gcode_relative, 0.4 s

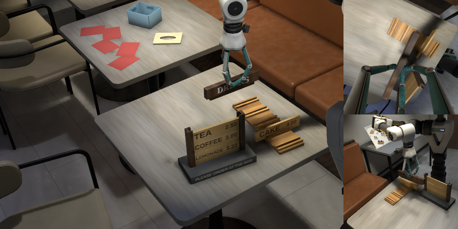R 573 -46 966, 1 3 -100, -95 30 0, 10, tips 0 -19 199, 7 5 196, 0 5 198. Camera -511 1035 2005, 64 -48 -60, -65 -75 -9

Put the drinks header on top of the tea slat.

G91 G1 X-39.9 Y81.3 Z15.1 A1.1 B-0.4 C-0.8 S28.3
M100 (middle) -1.1 -2.3 0.0
